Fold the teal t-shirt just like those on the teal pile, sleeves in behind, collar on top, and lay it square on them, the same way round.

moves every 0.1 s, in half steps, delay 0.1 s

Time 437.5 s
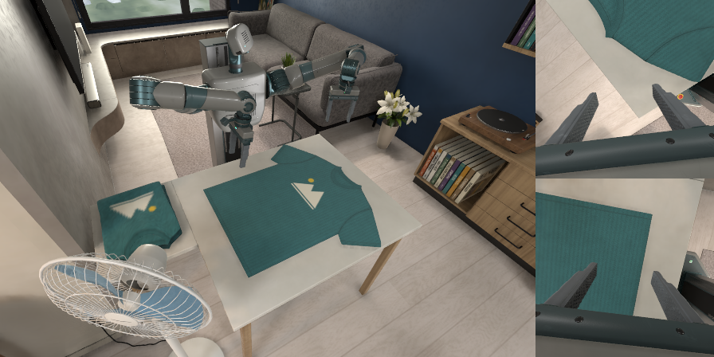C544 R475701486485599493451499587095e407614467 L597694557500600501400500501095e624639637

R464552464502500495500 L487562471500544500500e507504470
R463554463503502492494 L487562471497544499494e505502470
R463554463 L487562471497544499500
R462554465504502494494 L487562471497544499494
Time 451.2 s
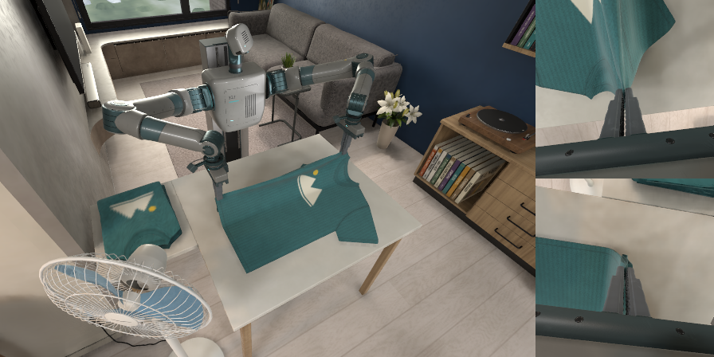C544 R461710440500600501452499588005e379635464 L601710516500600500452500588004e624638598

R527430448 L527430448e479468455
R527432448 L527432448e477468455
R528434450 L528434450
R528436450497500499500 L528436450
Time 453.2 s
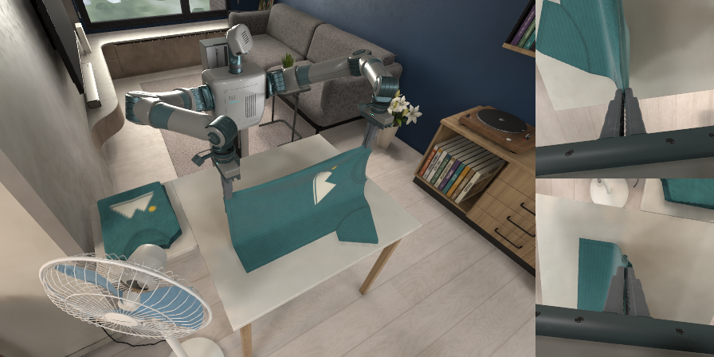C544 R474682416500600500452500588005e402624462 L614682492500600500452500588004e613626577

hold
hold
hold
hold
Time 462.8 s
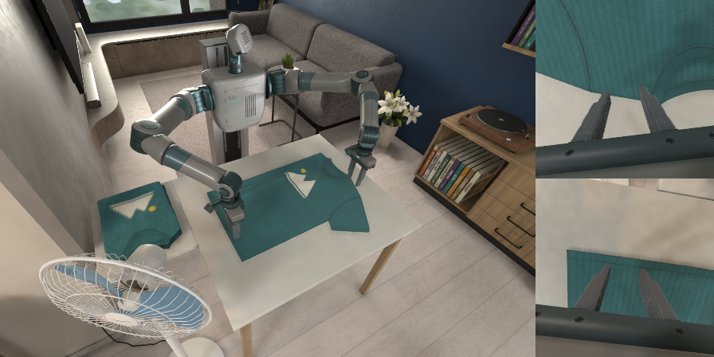C544 R476736416500600500452500588050e402647454 L613736492500600500452500588050e621649576

R503540496 L496540502
R501532497499500498500 L498532501
R499526498 L499526503
R500518500 L499518503
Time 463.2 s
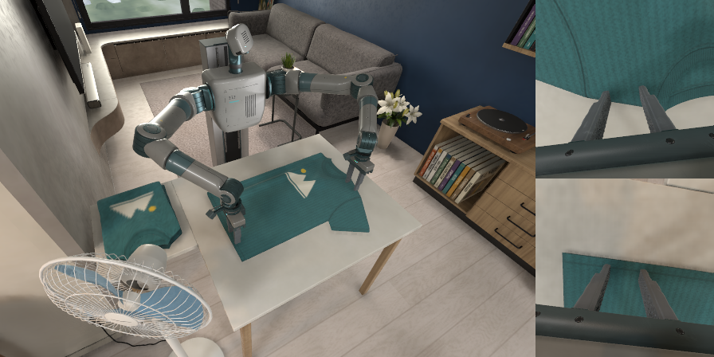C544 R477742416500600500452500588050e404650453 L613743492500600500452500588050e621652575

R500514500 L499512503e497506490
L499508503e496498493
R498504501 Le496498493
hold
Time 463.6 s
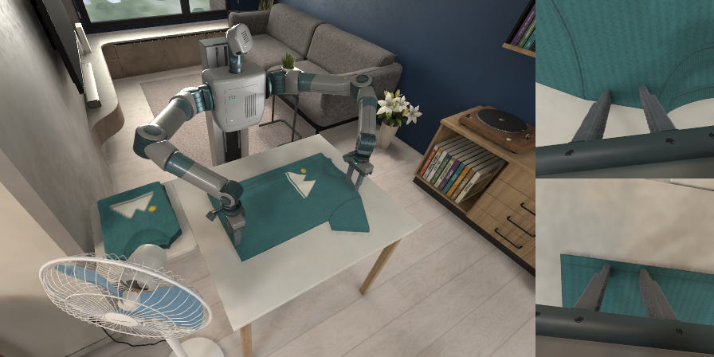C544 R477744415500600500452500588050e404652453 L613745492500600500452500588050e621653574

hold
R499504503500500500493 L498504501500500500493
hold
hold
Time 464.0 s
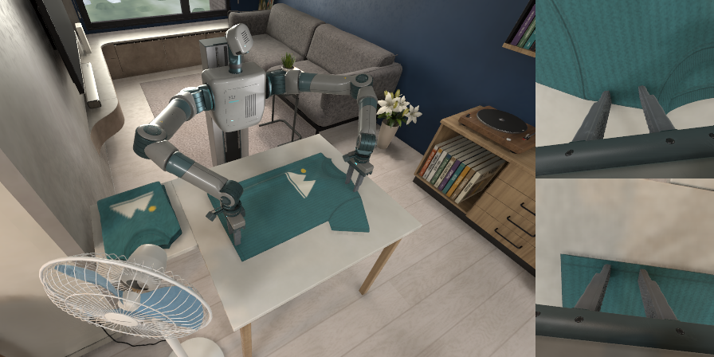C544 R477744415500600500452500588043e404652453 L613745492500600500452500588043e621653574

hold
R498504501500500500494 L501504502500500500494
hold
R498504501500500500493 L501504502500500500493
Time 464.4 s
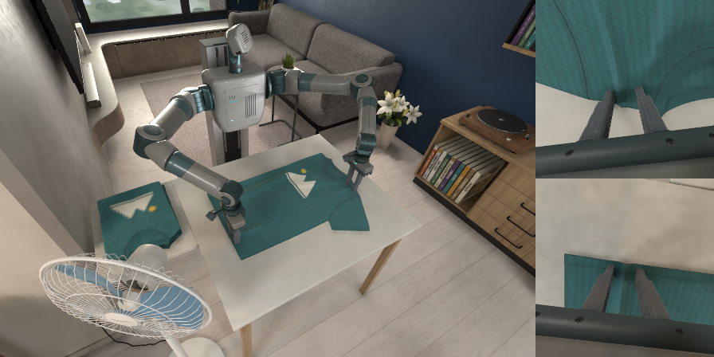C544 R477744415500600500452500588038e404652453 L613745492500600500452500588037e621653574

hold
R498504501500500500494 L501504502499500498494
hold
R498504501500500500493 L501502502499498498493
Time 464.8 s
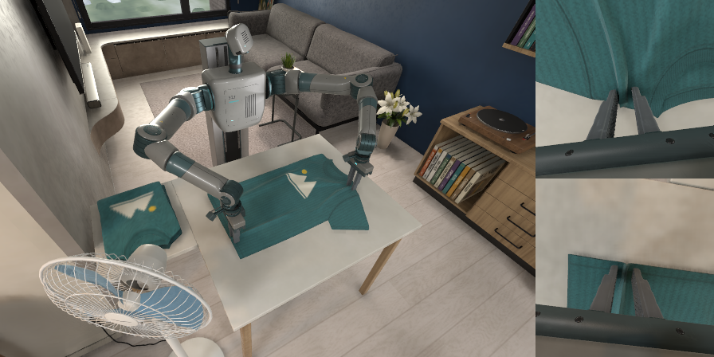C544 R477744415500600500452500588025e404652453 L613745492500600500453500588025e621653574

hold
L500504500500500500500
hold
R498504501500500500494 L500504500500500500494
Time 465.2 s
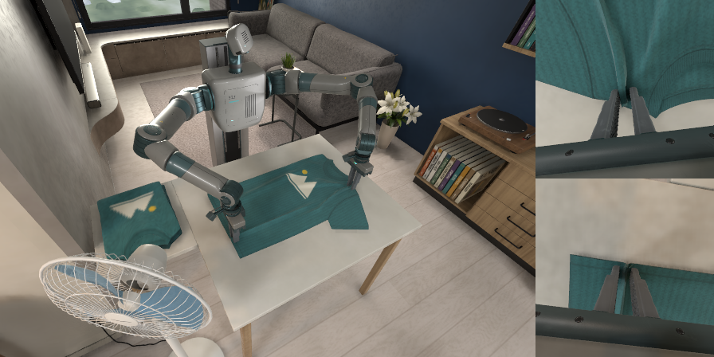C544 R477744415500600500452500588019e404652453 L613745492500600500452500588019e621653574

hold
R498504501500500500494 L501504502500500500495
hold
L501504502500500500495
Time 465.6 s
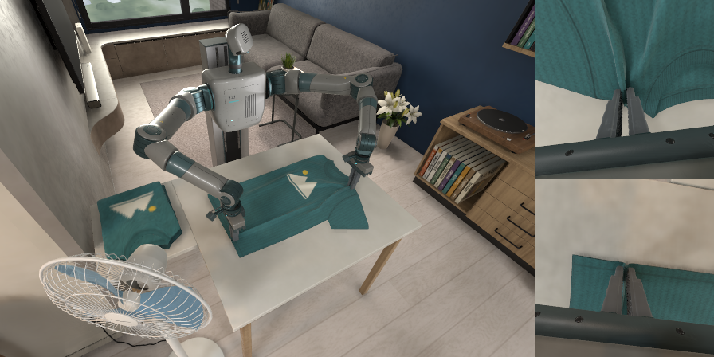C544 R477744415500600500452501588007e404652453 L613745492500600500452500588009e621653574

L501504502500500500495
hold
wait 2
L501504502499500498490
hold
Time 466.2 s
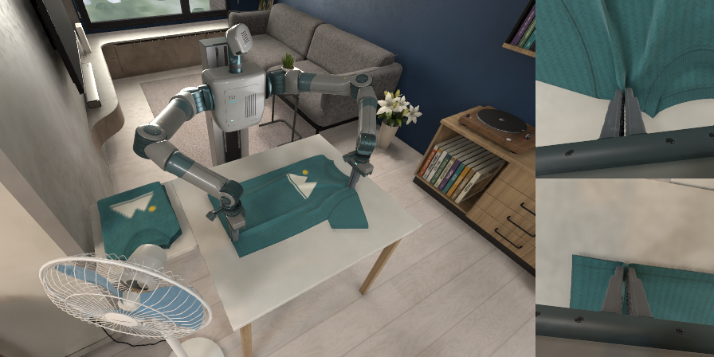C544 R477744415500600500452501588007e404652453 L613745492500600500453500588003e621653574

hold
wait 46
R495494507 L497494508
R492486511 L496484513
R488476517 L492474520
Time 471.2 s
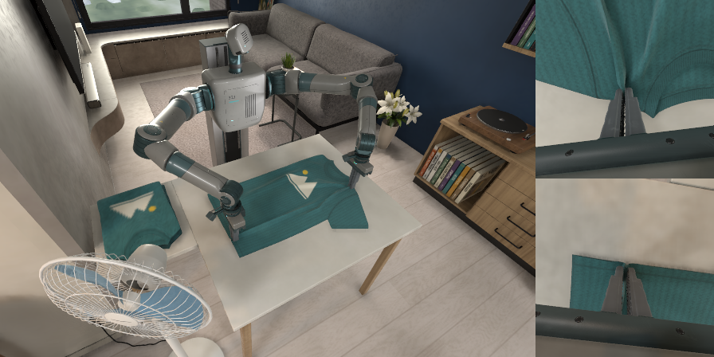C544 R477744415500600500452501588007e404652453 L613745492500600500453500588003e621653574

R485466523500500500495 L488464524
R483458529 L485458528
R482456531 L483456533
R480454535 L482454536
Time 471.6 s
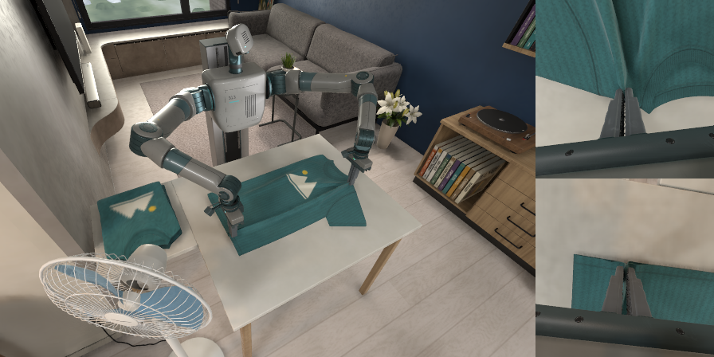C544 R475740418500600500452501588007e400649454 L612740495501600499453501588003e622650578

R479452538 L480452539
R475448540e471472513 L479448542
R473446543e470468515 L478448545
R472444546 L476444546e502468535
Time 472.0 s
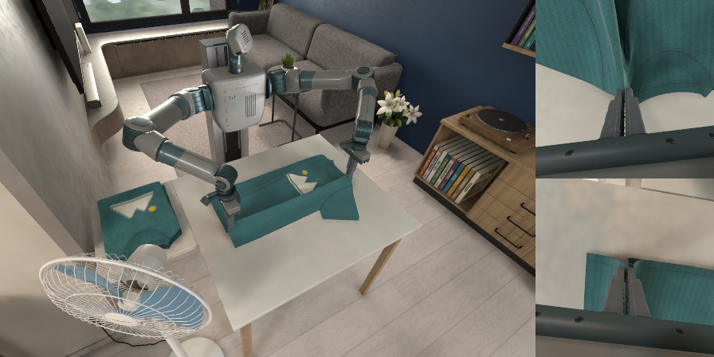C544 R472733424501600499452501588005e395645456 L609733501501600499453501588003e623647584

R469444549 L474444551
R470442551 L473440552
R469442554 L472440555
R470440556 L470440556
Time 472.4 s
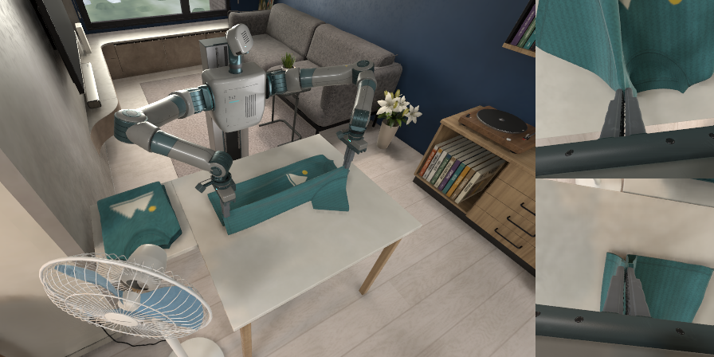C544 R467724431501600499452501588005e388640459 L605724508501600499452501588003e624642591

R468440557 L470440556
R469438558 L469438558
R467438559 L469438558
R467438559e467472523 L467438559e497476542
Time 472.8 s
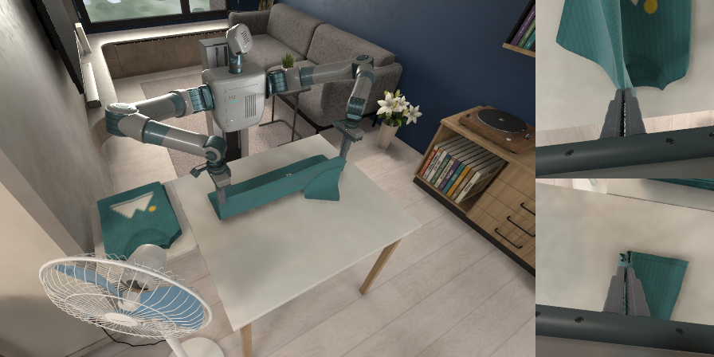C544 R463715440501600499452501588005e381636463 L600715517501600499452501588003e625639599

R467440559 L469440558e496474540
R466440557 L467440559
R467442559 L469442558
R468442557 L468442557
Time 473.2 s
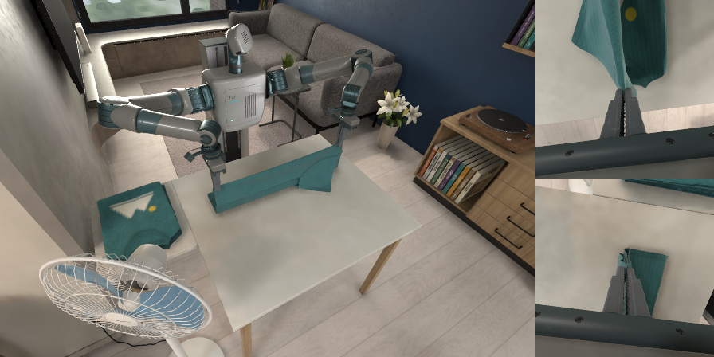C544 R458705449501600499452501588005e374632467 L595705526501600499453501588003e624635607

R470444556 L470444556
R471446553 L469446554
R471448553 L472448555
R472452550e478480523 L474450549
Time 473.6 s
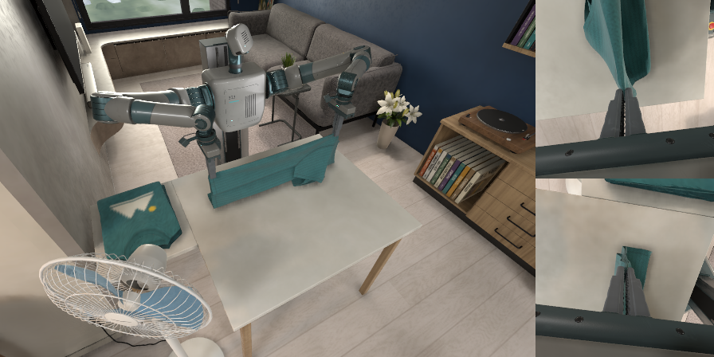C544 R453696458501600499452501588005e368629471 L591696535500600499453501588003e624633613

R473454548 L475454548
R473458545 L476458546
R476460541 L477460543
R480464539 L479464538e492484520
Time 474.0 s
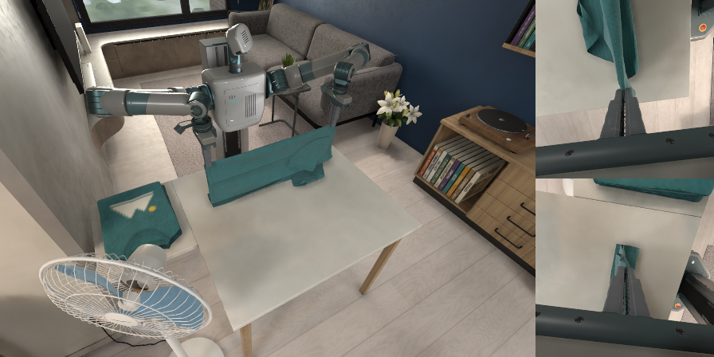C544 R449689465501600499452501588005e364627475 L586689542500600499453501588003e623632619

R481468534 L483468533
R488478524 L487478522
hold
R496494506
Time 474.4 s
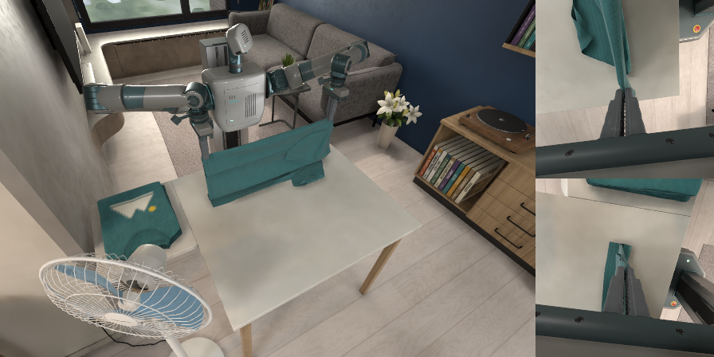C544 R446684470501600499452501588005e361625478 L584684547500600499453501588003e622630622

hold
hold
hold
hold
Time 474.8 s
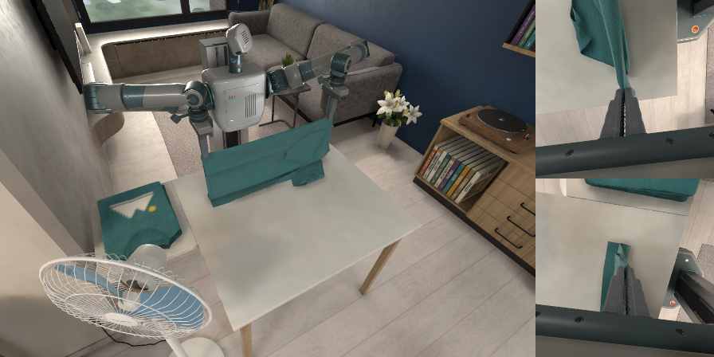C544 R446683471500600500452500588005e361625478 L583684548500600500453500588003e622629622

hold
hold
hold
hold
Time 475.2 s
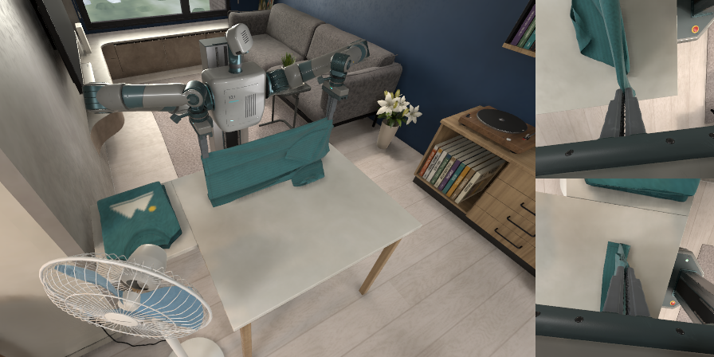C544 R446683471500600500452500588005e361625478 L583684548500600500453500588003e622629622

hold
hold
hold
hold
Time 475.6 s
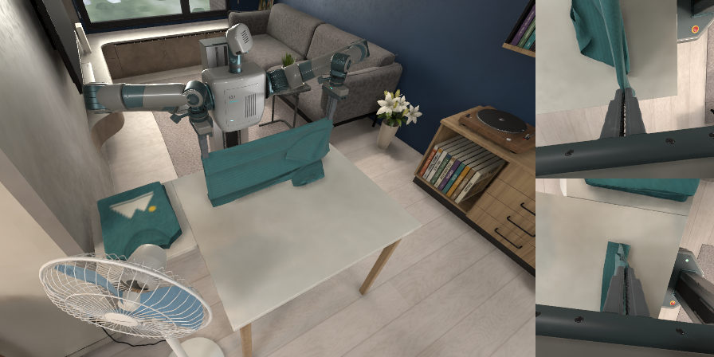C544 R446683471500600500452500588005e361625478 L583684548500600500453500588003e622629622

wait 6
R507510483 L510508484
R518522464 L519520468
R527534448e533506477 L528534450
R533544441e538506474 L531544442
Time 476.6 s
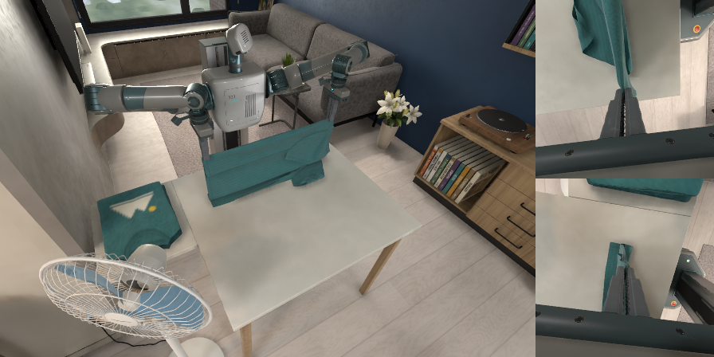C544 R447685468500600500452500588005e362626477 L585685545500600500452500588003e622630621

R534550438501500502500 L534550438500500500500
R533556436 L534554438503500501500
R534560435504500503500 L535560437503500501500e502512443
R534564435504500503500 L534564438505500502500
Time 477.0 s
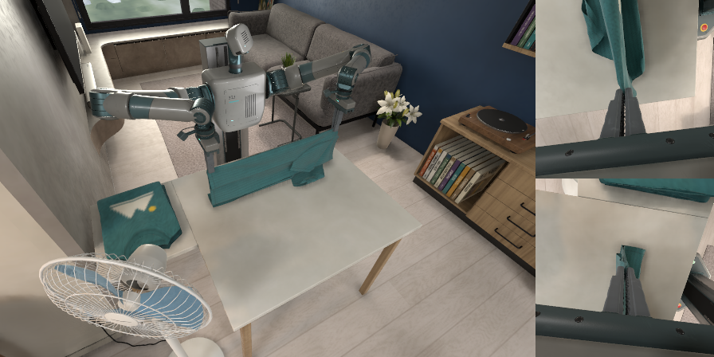C544 R453693458499600501452499588005e369627472 L590693535499600501453498588003e623632614

R533560441505500502500 L531562442504498503500
R529556447504500503500 L529556447504500503500
R524552454504500503500 L526552453504500503500
R523550457504500503500e543518474 L523548457504500503500
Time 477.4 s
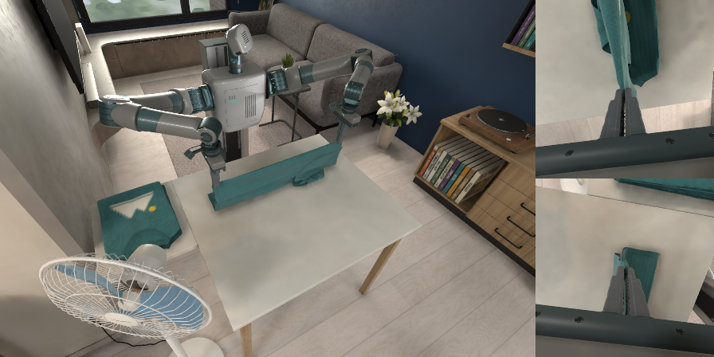C544 R458703448497600505452495588005e376631467 L596703526497600504452495588003e624634605

R521548458504500503500e544516476 L522548460505500502500
R521546458505500502500e544520476 L522546460
R521548458e546522476 L522548460505500502500
R523548457505500502500 L524548459
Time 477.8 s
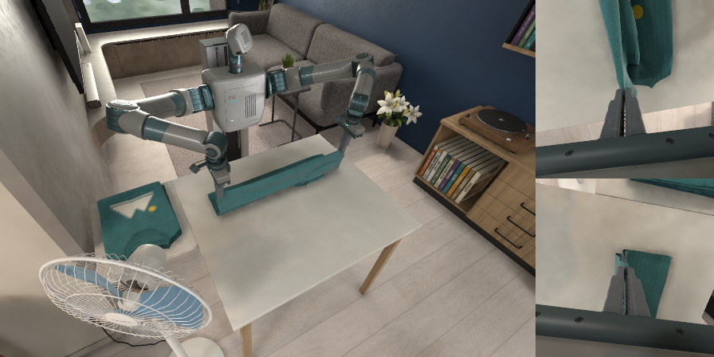C544 R462711441496600508453491588005e383634463 L599711519496600507453492588003e624637597

R523548457504500503500 L523550457505500502500
R523550457504500503500 L523550457504500503500e492518444
R523550457504500503500 L523550457505500502500e491520442
R521550458504498503500 L523548457504500503500e489520443
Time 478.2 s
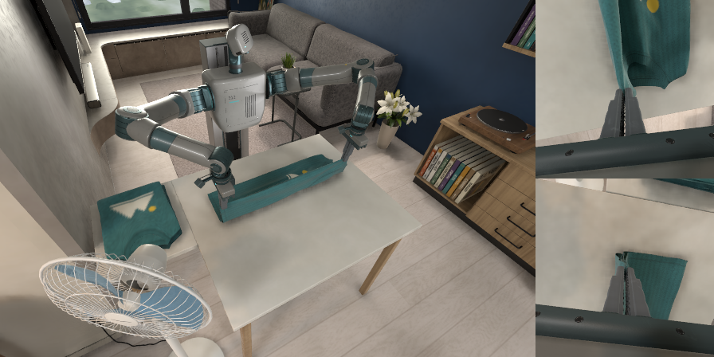C544 R466719434494599511453488587005e390638459 L603720512494599511453488587003e623640589

R523550457505500502500 L523548457505500502500e488526441
R523550457505500502500 L523550457505500502500
R525550456506500504500 L523552457505500502500
R523552457 L523552457505500502500
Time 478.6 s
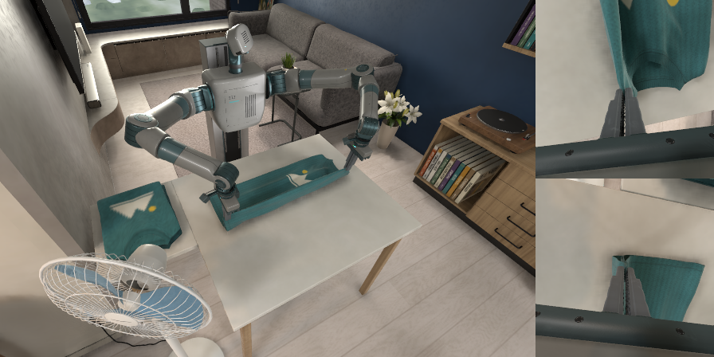C544 R470728427493599514453484587005e398643456 L607728505493599514453484587003e621644580

R522548460504500503500 L522548460504500503500
R519542463504500503500 L519542463504500503500
R518536469 L516536469
R513530473 L514530475503500501500
